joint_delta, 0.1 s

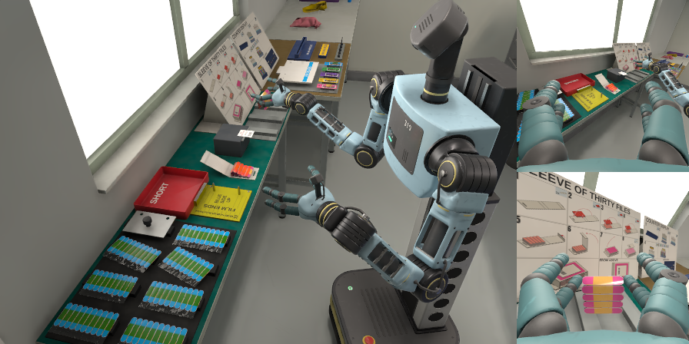R joints -1 1 45 118 -9 -31 82, 434 -624 949, 65 -75 -5, -71 -64 31, 92, tips 19 -54 131, 19 54 131, -19 39 132, -19 -39 132. L joints 12 14 17 127 -93 85 -122, 452 146 1060, 42 -90 -12, -90 -43 7, 112, tips 19 66 131, 19 -66 131, -19 -66 131, -19 66 131. Torso joints 631. Base. Camera 591 891 1675, -6 -80 -60, -99 11 -3

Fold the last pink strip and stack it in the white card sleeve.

R515478498502469510499501t500500500i500500500m500495500r500505500 L500500500501500500500500 B500500500
